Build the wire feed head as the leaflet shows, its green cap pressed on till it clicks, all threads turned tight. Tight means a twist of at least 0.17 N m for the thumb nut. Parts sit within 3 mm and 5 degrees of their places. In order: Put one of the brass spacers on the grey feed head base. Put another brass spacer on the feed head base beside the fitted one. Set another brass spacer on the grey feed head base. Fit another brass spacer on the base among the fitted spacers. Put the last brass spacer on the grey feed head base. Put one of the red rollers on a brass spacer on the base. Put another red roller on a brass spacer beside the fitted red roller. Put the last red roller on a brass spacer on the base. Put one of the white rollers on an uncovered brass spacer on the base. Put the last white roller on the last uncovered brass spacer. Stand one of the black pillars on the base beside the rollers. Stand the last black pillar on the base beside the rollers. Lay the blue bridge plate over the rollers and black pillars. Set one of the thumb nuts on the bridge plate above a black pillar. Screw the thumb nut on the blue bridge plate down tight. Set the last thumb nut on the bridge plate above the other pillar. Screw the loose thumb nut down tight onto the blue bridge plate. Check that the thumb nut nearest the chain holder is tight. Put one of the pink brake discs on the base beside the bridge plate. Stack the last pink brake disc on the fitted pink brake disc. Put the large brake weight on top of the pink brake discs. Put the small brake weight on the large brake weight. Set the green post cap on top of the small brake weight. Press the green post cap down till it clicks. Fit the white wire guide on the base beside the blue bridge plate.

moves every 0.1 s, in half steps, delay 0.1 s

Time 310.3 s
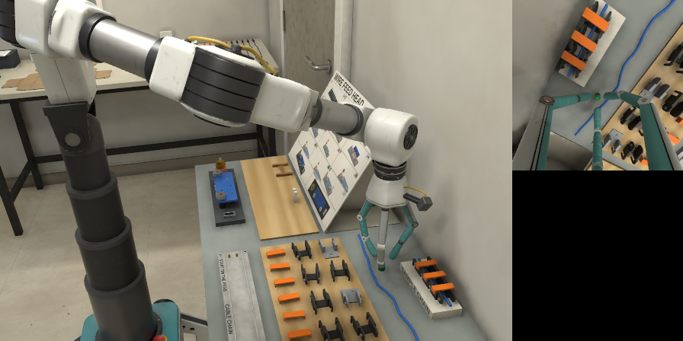C529 R560669454501600500402501482028t500479700i518510699m482510699e486555415

R499522503
R497520503
R496514502
hold
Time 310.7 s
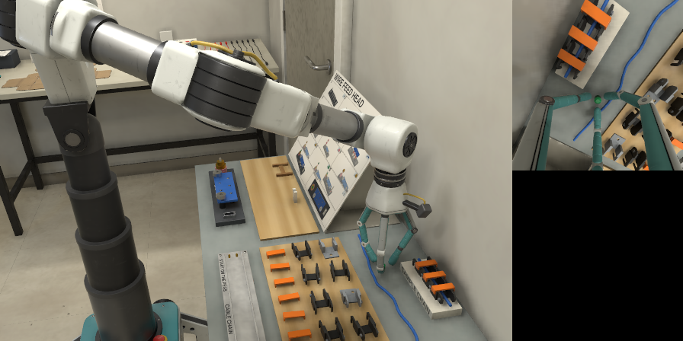C529 R560673454500600500402500482028t500479700i518510699m482510699e486557417

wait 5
R498496501
hold
hold
Rt500505500i496498500m504498500
hold
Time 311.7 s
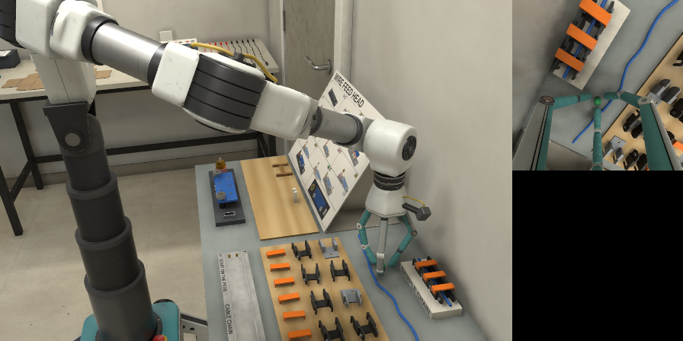C529 R560674454501600500402501482028t500479700i518510699m482510699e486558417

R496496502t500505500i496498500m504498500
Rt500505500i496498500m504498500
Rt500505500i496498500m504498500
Rt500505500i496498500m504498500
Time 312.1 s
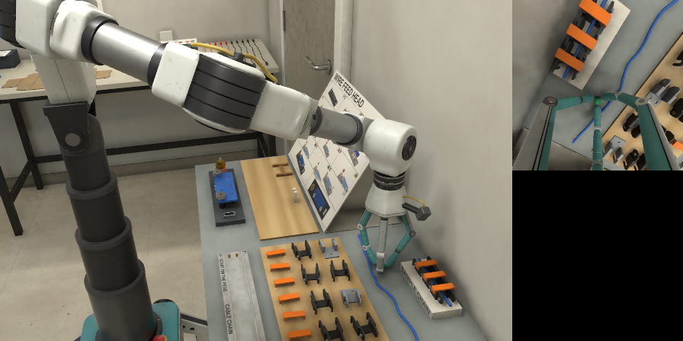C529 R560674454501600500402501482015t500487700i512507699m487507699e486558417

Rt500505500i496497500m504498500
Rt500503498i496497498m504498498
Rt500507497i490494496m510494496
Rt500512495i485491493m515491493
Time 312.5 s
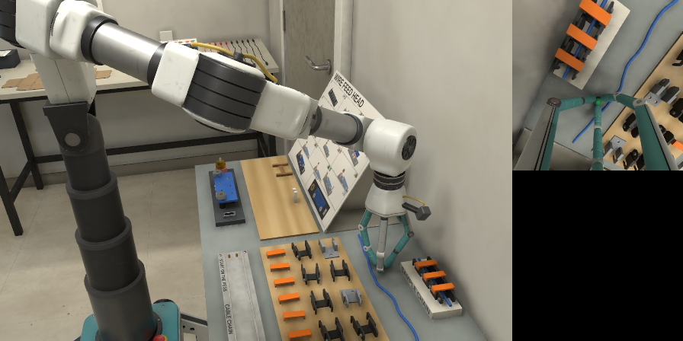C529 R560674454501600500402501482012t500489700i511507700m489507700e486558417

R495486504i485492493m515491493
R492464506500504500500
R475446519500508500500i485492494m515491494
R449440540500512500500
